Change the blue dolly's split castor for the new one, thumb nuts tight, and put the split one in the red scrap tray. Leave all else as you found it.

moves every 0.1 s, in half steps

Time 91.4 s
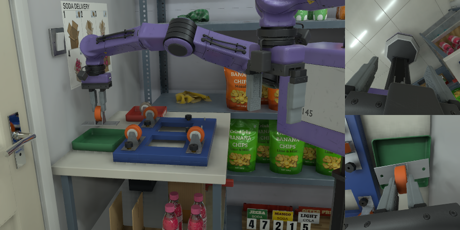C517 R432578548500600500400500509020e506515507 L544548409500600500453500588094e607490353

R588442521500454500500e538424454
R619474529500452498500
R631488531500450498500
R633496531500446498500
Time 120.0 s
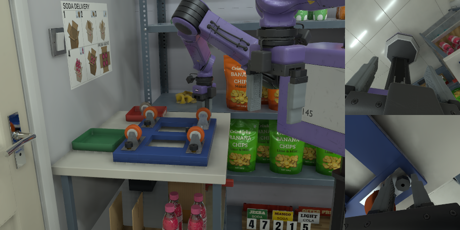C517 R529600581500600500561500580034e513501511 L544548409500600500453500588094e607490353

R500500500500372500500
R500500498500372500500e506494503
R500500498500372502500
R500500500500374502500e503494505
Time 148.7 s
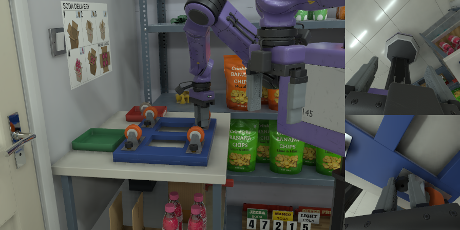C517 R524600556500600500458500591025e521494489 L544548409500600500453500588094e607490353

R502500502500636500500e493510491
R502500502500636500500
R502500502500636500500e493510493
R502500500500636500500
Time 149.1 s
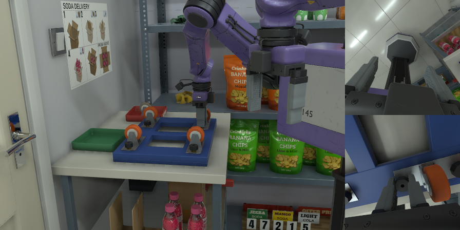C517 R524600556500600500539500592025e520496488 L544548409500600500453500588094e607490353

R502500500500636500500e495508493
R502500500500628500500
R502500500500590500500
hold
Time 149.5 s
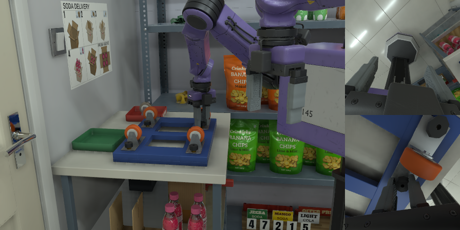C517 R524600556500600500592500540025e520497487 L544548409500600500453500588094e607490353

hold
hold
hold
R500498500500500500510
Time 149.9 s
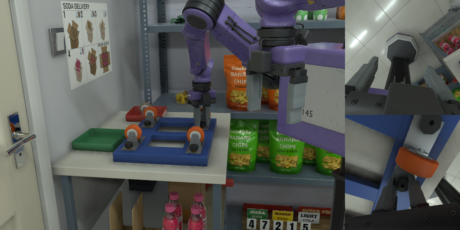C517 R524600556500600500594500535025e520497487 L544548409500600500453500588094e607490353

R500498500500500500509
hold
R500500500
R500500500500476500500e496504497
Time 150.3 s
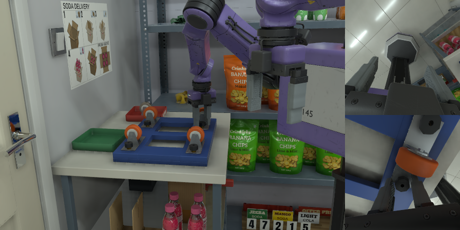C517 R524600556500600500594500535034e520497487 L545548409500600500453500588094e607490353

R500500500500436500500
R500500500500398500500e500500502
R500500500500378500500
R502500500500374500500e504496503
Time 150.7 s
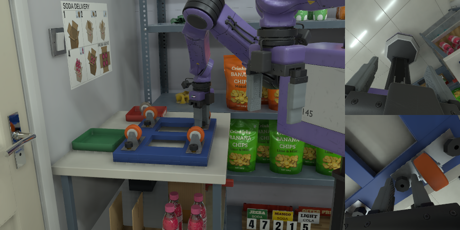C517 R524600556500600500557500582034e520497488 L544548409500600500453500588094e607490353

R500500500500372500500
R500500500500372500500e504494503
R500500500500372500500
R500500500500372500500e503494505
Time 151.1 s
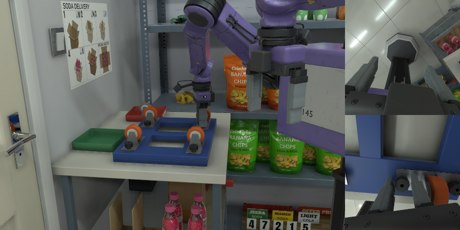C517 R524600556500600500482500598034e521495488 L544548409500600500453500588094e607490353

R500500500500374500500
R500500500500374500500e503492505
R500500500500374500500
R500500500500372500500e505490507
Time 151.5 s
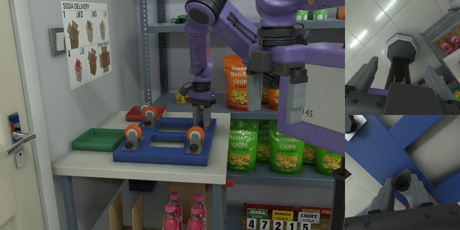C517 R524600556500600500418500557034e522494490 L544548409500600500453500588094e607490353

R500500500500372500500
R502498500500372500500e509490508
R500498500500372500500
R502500500500372500500e508488510
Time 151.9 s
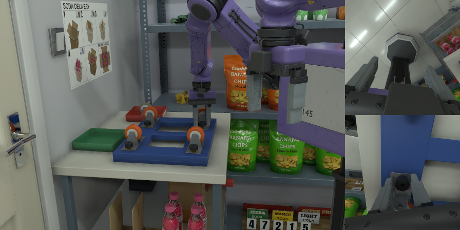C517 R524600556500600500402500482034e523492491 L544548409500600500453500588094e607490353

R500500500500372500500
R500500500500374500500
R500500500500374500500e514484513
R500500500500372500500
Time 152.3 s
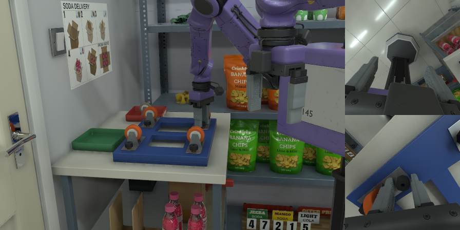C517 R524600556500600500443500418034e526488494 L545548409500600500453500588094e607490353

R500500498500372500500e514484513
R500500498502372500500
R500500500502374500500
R500500500500374500500e523478522
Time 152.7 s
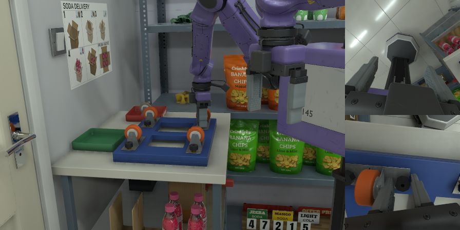C517 R524600556500600500518500402034e529485497 L544548409500600500453500588094e607490353

R500500500500372500500
R502500500500372500500e524480524
R500500500500372500500
R500498500502396500500
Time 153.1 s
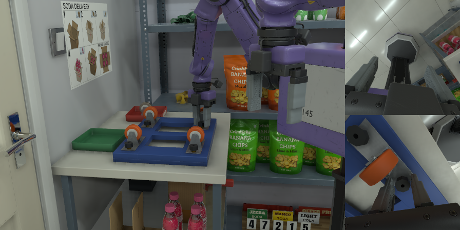C517 R524600556500600500582500443034e533481503 L544548409500600500453500588094e607490353

R500498500502438500500
hold
hold
R500500500500500500466
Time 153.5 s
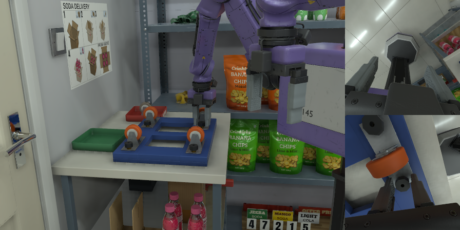C517 R524600556500600500591500459033e536479504 L545548409500600500453500588094e607490353

hold
hold
hold
R500500500500526500500
R500502500500570500500e477516480
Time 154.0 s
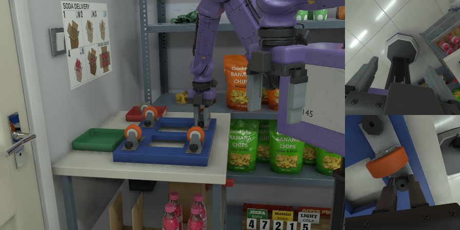C517 R524600556500600500590500456025e536480504 L545548409500600500453500588094e607490353

R500502500500608500500
R500502500500628500500
R500502500500632500500e467526470
R500502500500634500500
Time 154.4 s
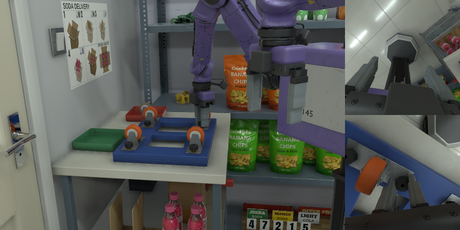C517 R524600556500600500539500408025e531483499 L545548409499600500453500588094e607490353

R500502502500634500500e470528473
R500502502500636500500
R500502502500636500500e479524478
R500502502500634500500
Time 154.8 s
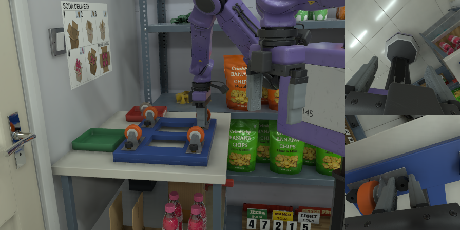C517 R524600556500600500459500409025e526488494 L545548409500600500453500588094e607490353

R500502502500634502500e483522483
R500502502500634502500
R500502502500634500500e484518487
R500502502500634500500
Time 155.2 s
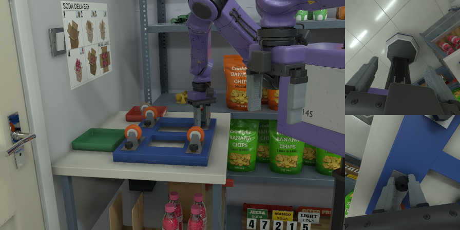C517 R524600556500600500405500468025e524491491 L544548409500600500453500588094e607490353

R500502502500634500500e488514490
R500502502500634500500
R500502502500634500500e490514490
R500502502502634500500
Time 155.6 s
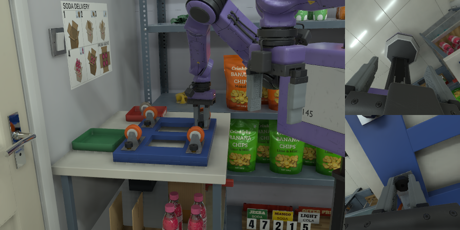C517 R524600556500600500412500548025e522493490 L545548409500600500453500588094e607490353

R500502502502636500500e490514490
R502502502502636500500
R502502502500636500500e491512492
R502502502500634500500
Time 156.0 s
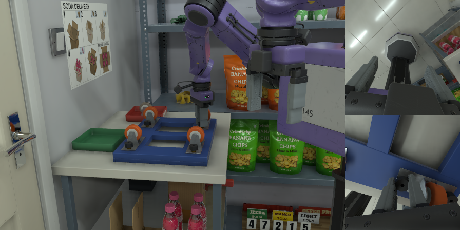C517 R524600556500600500476500597025e521495489 L544548409500600500453500588094e607490353

R502502502502634500500e493512491
R502502502502634500500
R502502500500634500500e493508493
R502502500500634500500
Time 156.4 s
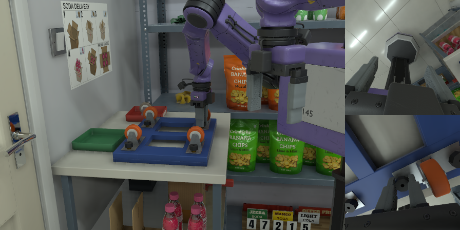C517 R524600556500600500555500583025e520496488 L545548409500600500453500588094e607490353

R502502500500608500500
R502502500500566500500
Re497506495
hold
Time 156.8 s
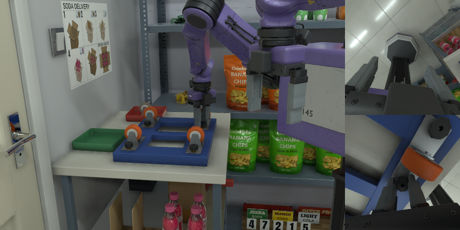C517 R524600556500600500588500547025e520497488 L545548409500600500453500588094e607490353

hold
hold
R500502500500498500510
R500502500500498500509
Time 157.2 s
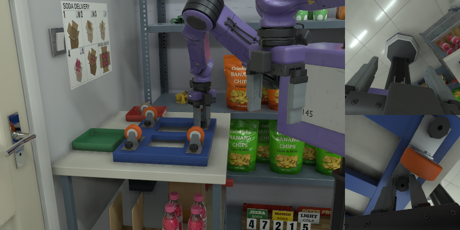C517 R524600556500600500588500547035e519497487 L544548409500600500453500588094e607490353

R500500500
hold
R500498500500476500500
R500500500500434500500
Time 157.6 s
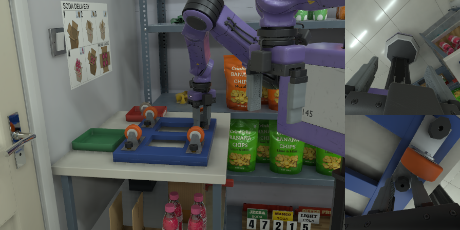C517 R524600556500600500587500550034e519497487 L544548409500600500453500588094e607490353

R500500500500398500500e502496502
R500500500500378500500
R502500500500374500500e500498500
R500500500500372500500
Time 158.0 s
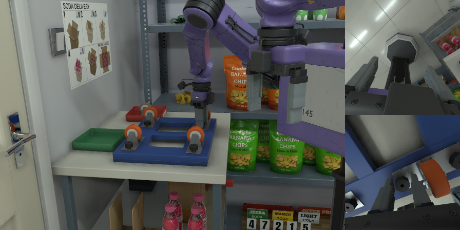C517 R524600556500600500536500593034e520496488 L544548409500600500453500588094e607490353

R502500500500372500500
R500500500500372500500e505492505
R500500500500374500500
R500500500500374500500e502496500
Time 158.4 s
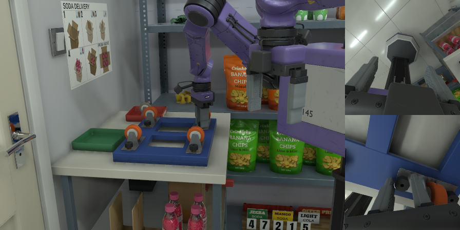C517 R524600556500600500459500591034e521495489 L545548409500600500453500588094e607490353

R500500500500372500500
R500500500500372500500e505492505
R500500500500372500500
R500498500500374500500e507490507
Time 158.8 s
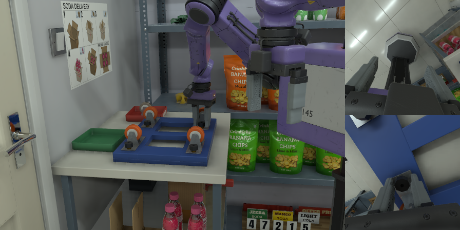C517 R524600556500600500407500536034e522493490 L544548409500600500453500588094e607490353

R500498500500374500500
R500500500500372500500e507488509
R500500500500372500500
R502500500500372500500e510488510
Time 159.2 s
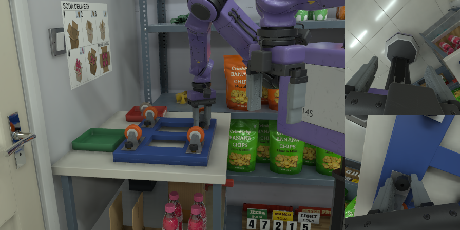C517 R524600556500600500409500459034e523491492 L544548409500600500453500588094e607490353

R500500500500374500500
R502500500500372500500e512486512
R500500500500372500500
R500500500500372500500
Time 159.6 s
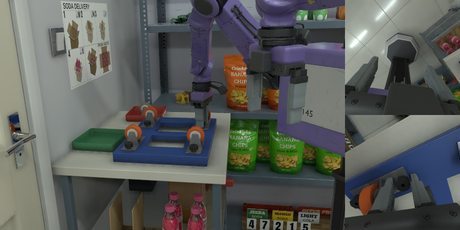C517 R524600556500600500464500407034e526488495 L545548409500600500453500588094e607490353

R500500500500374500500e517480517
R500500500500374500500
R500500500502372500500
R500500500502372500500e525478522
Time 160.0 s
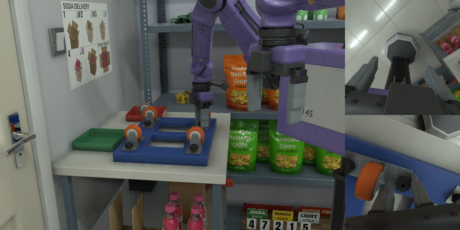C517 R524600556500600500540500409034e530484499 L544548409500600500453500588094e607490353

R500500500502372500500
R502498500500374500500
R500500498500396500500e524482524
R500500500500438500500
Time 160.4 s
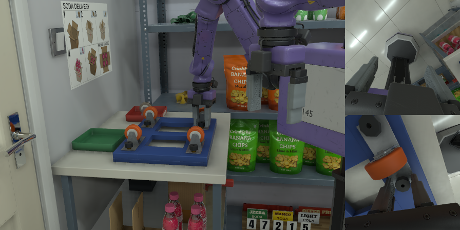C517 R524600556500600500592500461034e535480504 L545548409500600500453500588094e607490353

hold
hold
R500500500500500500466
hold
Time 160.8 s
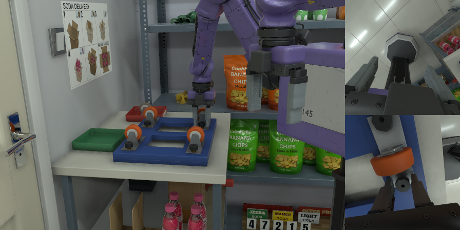C517 R524600556500600500596500472029e535480504 L544548409500600500453500588094e607490353

hold
R500500500
R500500500500526500500
R500500500500570500500
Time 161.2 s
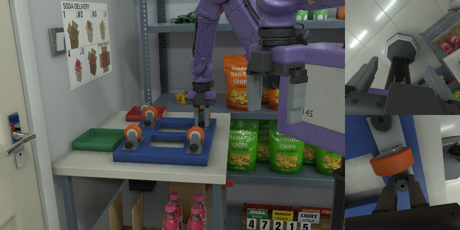C517 R524600556500600500595500469025e535480504 L545548409500600500453500588094e607490353

R500500500500610500500e471522469
R500500500500630500500
R500500500500636500500
R500500500500636500500e473526471
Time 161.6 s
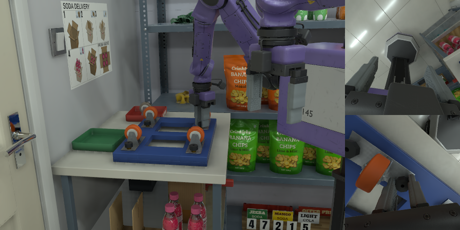C517 R524600556500600500550500413025e530484499 L544548409500600500453500588094e607490353

R500500500500636500500
R500500502500636500500e474526473
R500500502500636500500
R500500502500636500500e481522480
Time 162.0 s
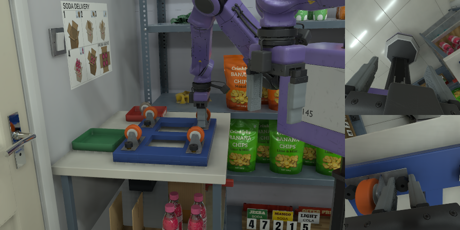C517 R524600556500600500469500405025e526488494 L545548409499600500453500588094e607490353

R500500502500636500500
R500500502500636500500e485520483
R500500502500636500500
R500500502500636500500e486516487
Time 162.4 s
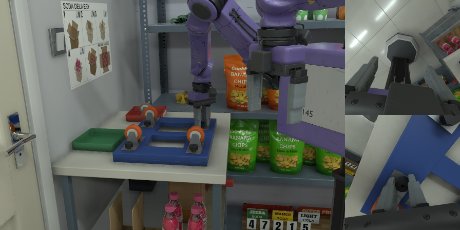C517 R524600556500600500409500459025e523491491 L544548409500600500453500588094e607490353

R500500502500636500500
R500500502500636500500e490514490
R500500502500636500500
R502500502500636500500e492514490
